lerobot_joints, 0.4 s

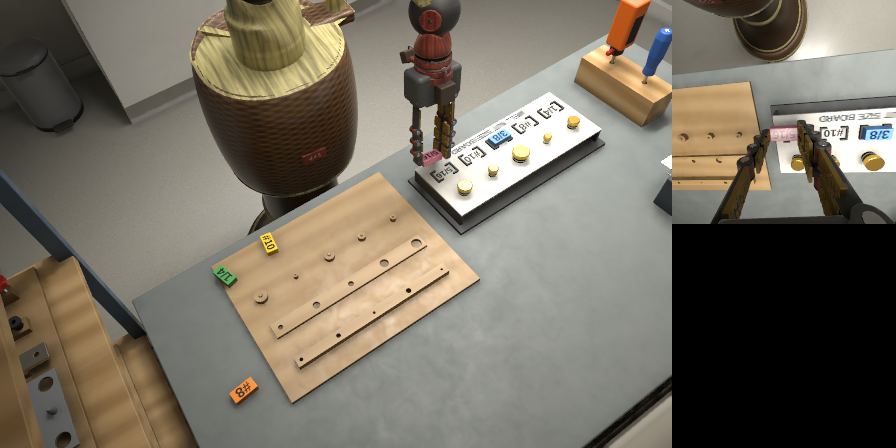R joints -28 2 34 118 -22 22 45, 424 167 98, 16 -7 -98, -5 100 -8, 43. Torso joints 261. Base. Camera 1026 -256 891, -55 19 -81, 45 89 -9
{"j1.pos": -28.0, "j2.pos": 1.5, "j3.pos": 34.0, "j4.pos": 117.6, "j5.pos": -21.5, "j6.pos": 22.0, "j7.pos": 44.6, "grip.pos": 32, "t1.pos": 260.8, "forward.pos": 0.0, "left.pos": 0.0, "turn_left.pos": 0.0}

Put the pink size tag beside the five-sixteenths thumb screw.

{"j1.pos": -30.1, "j2.pos": 3.2, "j3.pos": 35.7, "j4.pos": 113.7, "j5.pos": -27.3, "j6.pos": 21.7, "j7.pos": 49.6, "grip.pos": 26, "t1.pos": 260.8, "forward.pos": 0.0, "left.pos": 0.1, "turn_left.pos": 0.0}
